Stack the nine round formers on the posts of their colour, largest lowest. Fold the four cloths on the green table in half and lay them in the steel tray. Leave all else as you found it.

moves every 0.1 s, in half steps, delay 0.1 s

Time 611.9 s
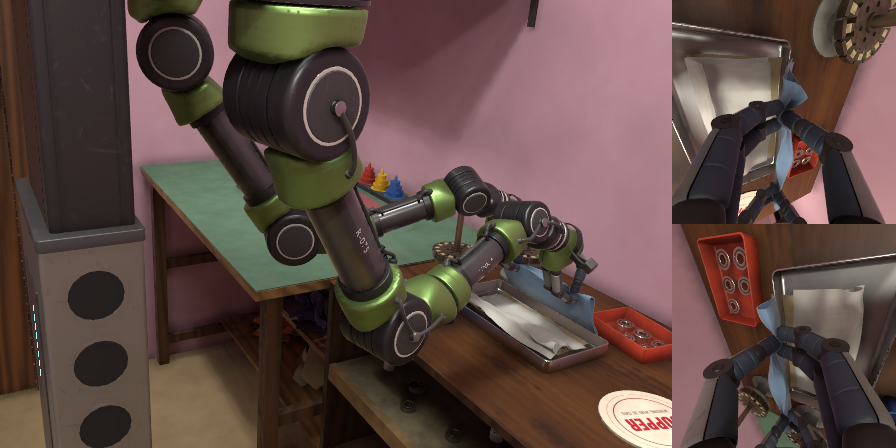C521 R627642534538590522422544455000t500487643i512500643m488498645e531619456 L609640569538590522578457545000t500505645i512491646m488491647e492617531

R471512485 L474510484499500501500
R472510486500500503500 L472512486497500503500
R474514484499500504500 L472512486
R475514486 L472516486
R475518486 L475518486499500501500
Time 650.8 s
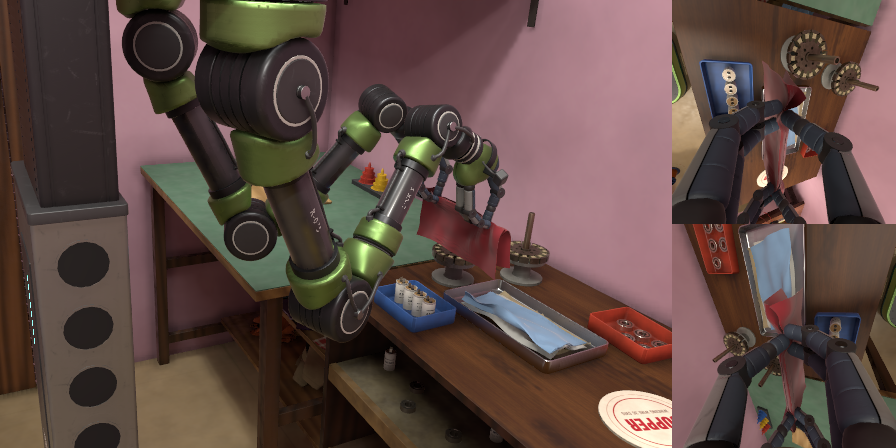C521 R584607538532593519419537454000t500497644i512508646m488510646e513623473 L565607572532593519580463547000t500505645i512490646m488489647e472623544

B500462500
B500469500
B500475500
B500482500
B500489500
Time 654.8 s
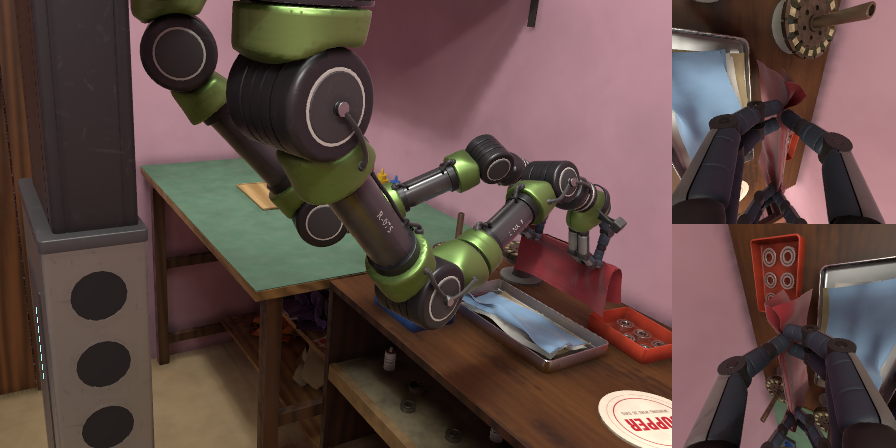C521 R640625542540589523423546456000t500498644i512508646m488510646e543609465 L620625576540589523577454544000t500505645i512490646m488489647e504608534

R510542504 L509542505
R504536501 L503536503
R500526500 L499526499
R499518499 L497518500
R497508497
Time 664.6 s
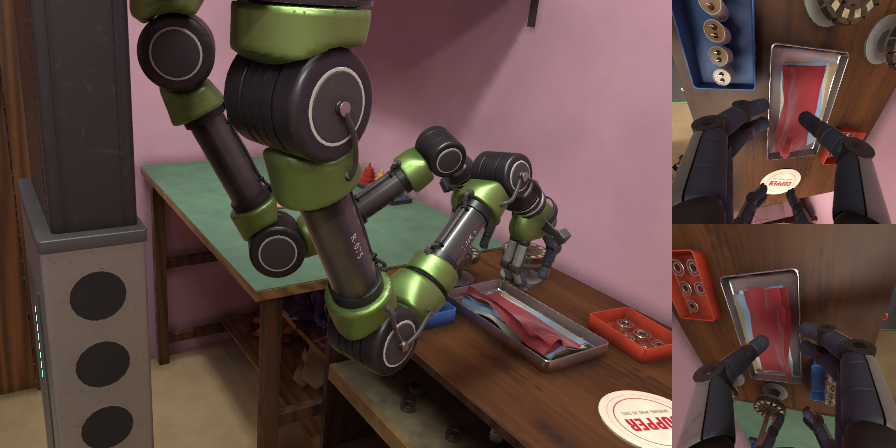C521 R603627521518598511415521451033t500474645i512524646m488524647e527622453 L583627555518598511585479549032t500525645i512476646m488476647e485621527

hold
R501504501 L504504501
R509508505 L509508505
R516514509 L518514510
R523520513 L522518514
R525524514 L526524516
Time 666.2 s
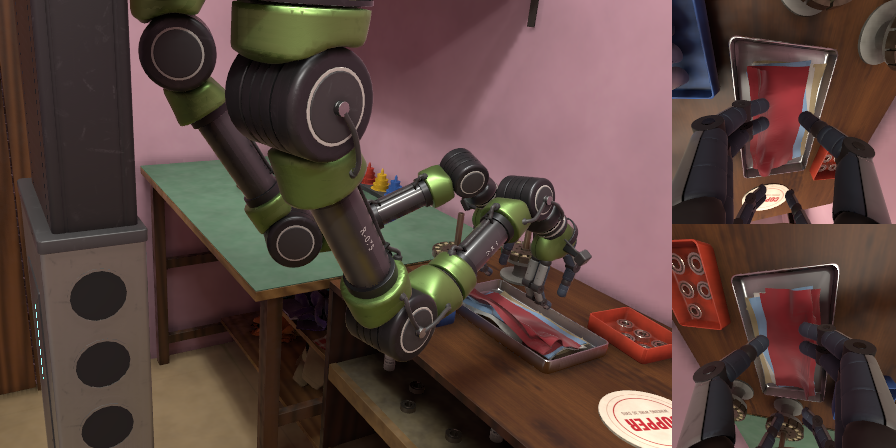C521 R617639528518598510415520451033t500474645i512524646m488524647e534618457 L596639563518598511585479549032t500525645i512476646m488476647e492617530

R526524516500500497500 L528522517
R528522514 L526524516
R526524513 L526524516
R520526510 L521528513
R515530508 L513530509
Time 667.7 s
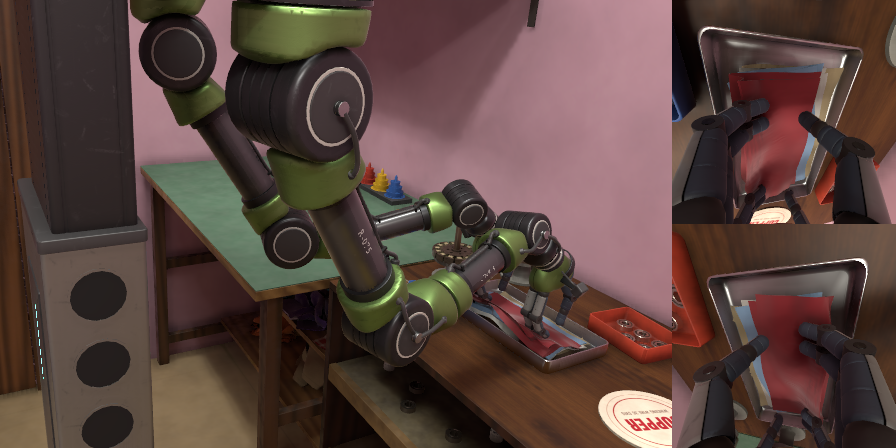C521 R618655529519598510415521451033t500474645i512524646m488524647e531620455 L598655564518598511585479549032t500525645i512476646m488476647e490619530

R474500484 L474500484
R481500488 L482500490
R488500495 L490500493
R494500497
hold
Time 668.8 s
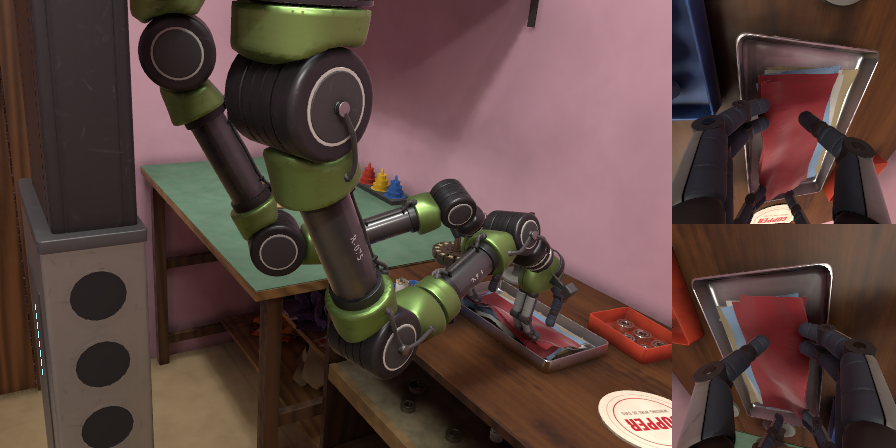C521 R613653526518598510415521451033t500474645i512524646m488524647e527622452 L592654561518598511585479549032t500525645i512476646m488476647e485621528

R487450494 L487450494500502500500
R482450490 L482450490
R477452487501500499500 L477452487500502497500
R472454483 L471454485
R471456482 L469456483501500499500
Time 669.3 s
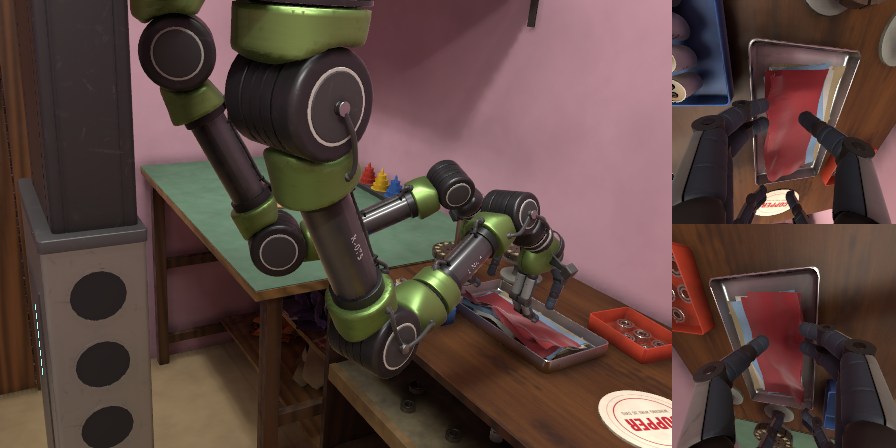C521 R610643524519598511415521451033t500474645i512524646m488524647e527622452 L590644559518598510585479548032t500525645i512476646m488476647e485621528

R469456480501500499500 L468456482501500499500
R468458482 L468458482
R468458482 L468458482501500499500
R469458483501500499500 L468458482
R469458483 L468458482501500499500
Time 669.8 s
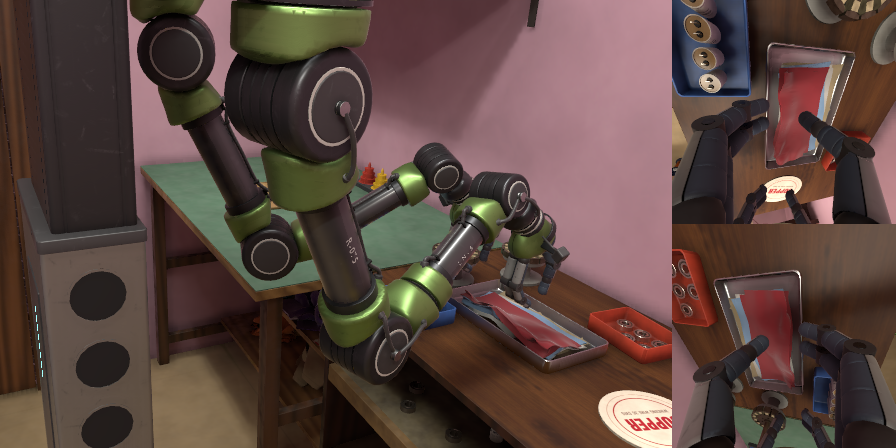C521 R604634520520597512416523451033t500474645i512524646m488524647e524624450 L583634556520597511585477548032t500525645i512476646m488476647e481623527

R468458482501500499500 L468458482
R468458482 L469458480501500499500
R468458482500500497500 L471458482
R469458480 L469458483501500499500
R471460482 L469460483
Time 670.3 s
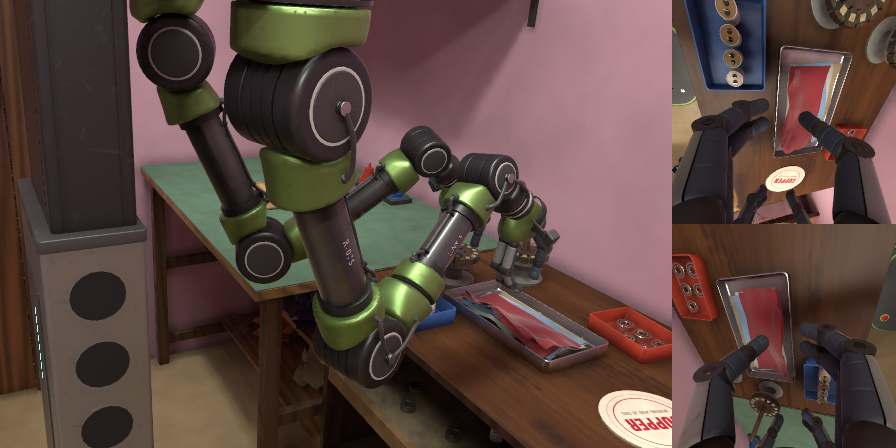C521 R597625517521597512416525452033t500474645i512524646m488524647e522625449 L577626552521597512584475548032t500525645i512476646m488476647e479624525

R474464484501500499500 L472464486
R477470487 L477470487501500499500
R482478490 L484478491
R487484494 L488484492
hold
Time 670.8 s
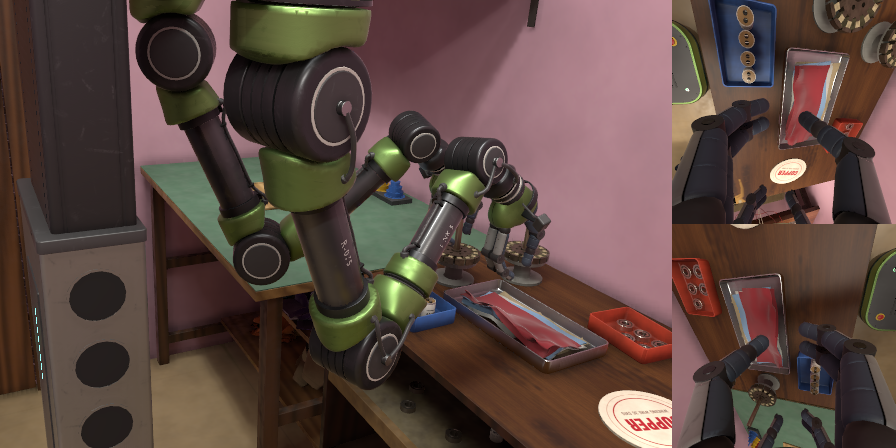C521 R592618514522597513416526452033t500474645i512524646m488524647e521625449 L572618549523597513584474548032t500525645i512476646m488476647e479624524

hold
hold
hold
R499498499
hold
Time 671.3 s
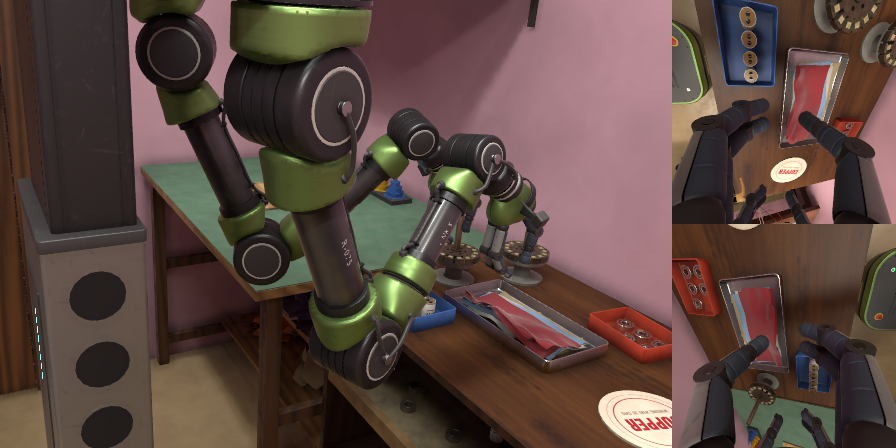C521 R591618513522597513416526452033t500474645i512524646m488524647e521625449 L571617549522597513584474548032t500525645i512476646m488476647e479624524

hold
hold
hold
hold
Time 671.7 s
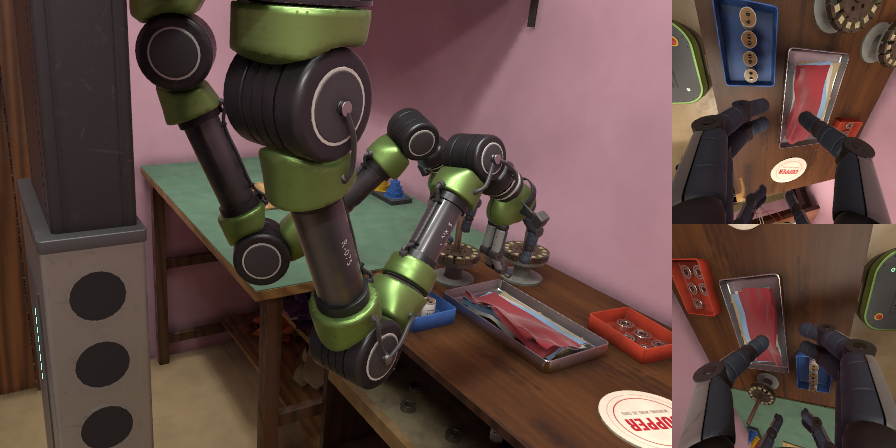C521 R591618513522597513416526452033t500474645i512524646m488524647e521625449 L571617549522597513584474548032t500525645i512476646m488476647e479624524

hold
hold
R499498499
done
